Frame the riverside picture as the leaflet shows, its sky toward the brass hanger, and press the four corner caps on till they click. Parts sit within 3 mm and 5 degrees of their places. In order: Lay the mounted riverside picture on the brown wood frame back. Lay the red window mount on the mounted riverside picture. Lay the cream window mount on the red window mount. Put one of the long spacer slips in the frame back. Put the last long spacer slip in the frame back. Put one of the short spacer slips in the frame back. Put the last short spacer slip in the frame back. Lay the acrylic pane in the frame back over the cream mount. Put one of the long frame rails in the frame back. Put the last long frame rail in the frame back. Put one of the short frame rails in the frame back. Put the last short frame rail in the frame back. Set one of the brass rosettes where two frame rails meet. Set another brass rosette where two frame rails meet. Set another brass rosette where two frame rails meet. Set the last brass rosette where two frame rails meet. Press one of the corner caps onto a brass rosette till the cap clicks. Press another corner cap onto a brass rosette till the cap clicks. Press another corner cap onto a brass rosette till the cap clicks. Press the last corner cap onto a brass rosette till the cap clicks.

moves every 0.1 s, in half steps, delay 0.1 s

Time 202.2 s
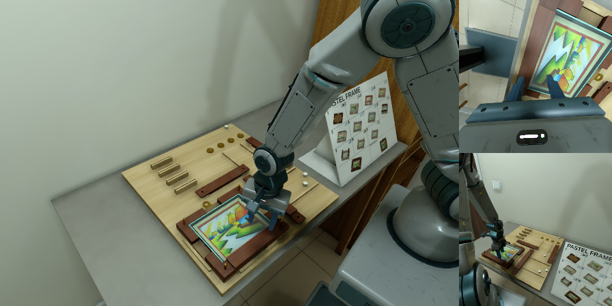C539 R532662375500600500407500537047e559522355

R522498550500452500500
R530498565500440500500
R530498565500442500500
R523500549501454498500
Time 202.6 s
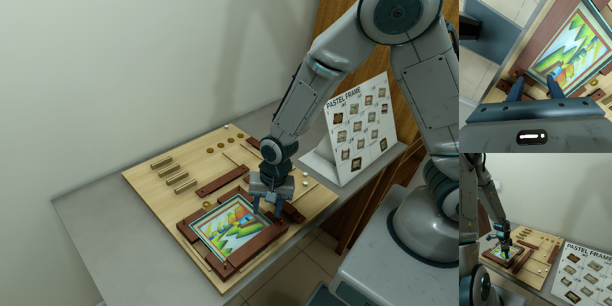C539 R537662386500600500400500501047e563521366

R516500534500466500500
R515500529500470500500
R518500538500466500500
R523500549501454498500
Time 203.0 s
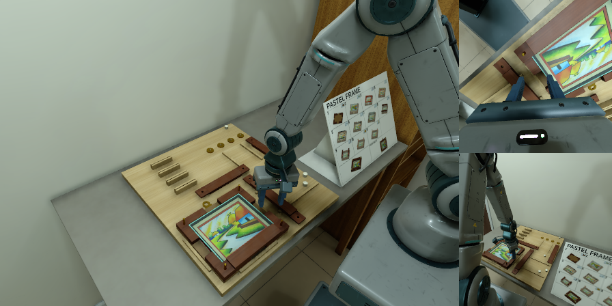C539 R540662392500600500402500480047e565521372

R522500550501454498500
R517502537500466500500
R513506528500474500500
R514514530500470500500
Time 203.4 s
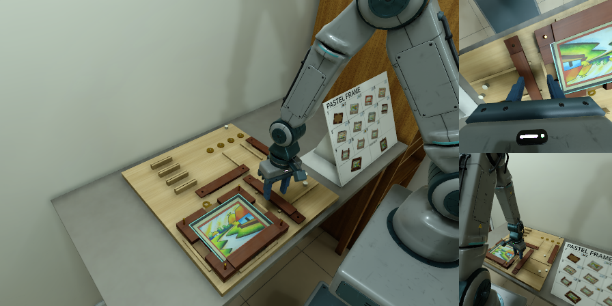C539 R544662401501600500412500452047e568522381

R514518533500468500500
R515518529500476500500
R510518518500484500500
R505522510500490500500
